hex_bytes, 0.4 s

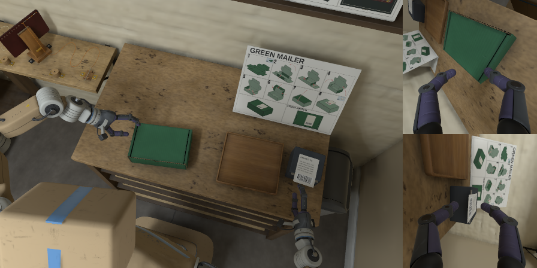R 343 1123 259, 6 28 96, 8 -96 27, 43, tips 0 -31 146, 0 29 147. L -266 1071 487, 66 75 4, -71 64 -29, 55, tips 0 36 146, 0 -35 147. Base. Camera 2073, 0 92 40, 100 0 0

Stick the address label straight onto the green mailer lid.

7B07F47E67EC7F4810A888008008008008008008017FE80180080080091B800800800800800800800800800
